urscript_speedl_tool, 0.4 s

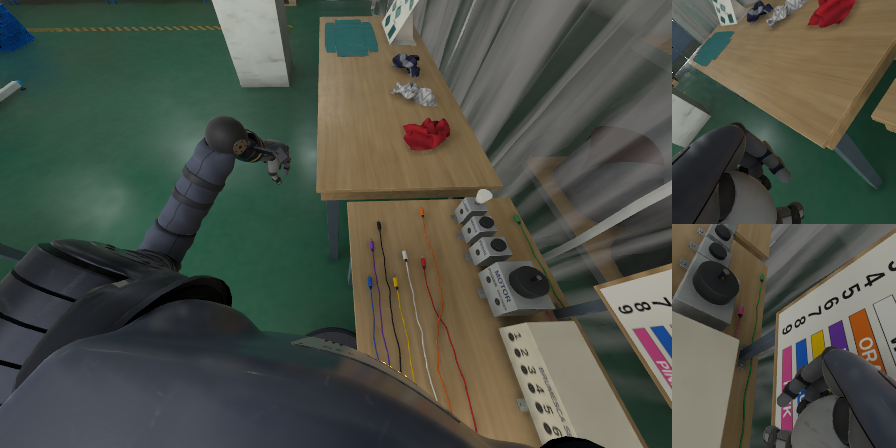R 583 469 -56, 17 98 -6, 36 -1 93, 11, tips 15 28 125, 15 65 126, 6 43 74, -10 40 66, -22 39 59. L -152 469 450, -1 100 -1, -38 -1 -92, 11, tips 15 -28 125, 15 -65 125, 6 -44 74, -10 -40 66, -21 -39 60. Base. Head 22 58. Camera 693, 0 85 52, 100 0 0

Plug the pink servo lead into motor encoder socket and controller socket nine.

speedl(in_tool([0.000, 0.000, 0.000, 0.00, 0.00, 0.00]), a=5) # right
rq_move(226) # right
set_thumb([0.000, 0.000, 0.000]) # right
set_index([0.000, 0.000, 0.000]) # right
set_middle([0.000, 0.000, 0.000]) # right
set_ring([0.000, 0.000, 0.000]) # right
set_little([0.000, 0.000, 0.000]) # right
speedl(in_tool([0.000, 0.000, 0.000, 0.00, 0.00, 0.00]), a=5) # left
rq_move(225) # left
set_thumb([0.000, 0.000, 0.000]) # left
set_index([0.000, 0.000, 0.000]) # left
set_middle([0.000, 0.000, 0.000]) # left
set_ring([0.000, 0.000, 0.000]) # left
set_little([0.000, 0.000, 0.000]) # left
set_base([0.002, 0.000, -0.044])
set_head([0.00, 0.00])
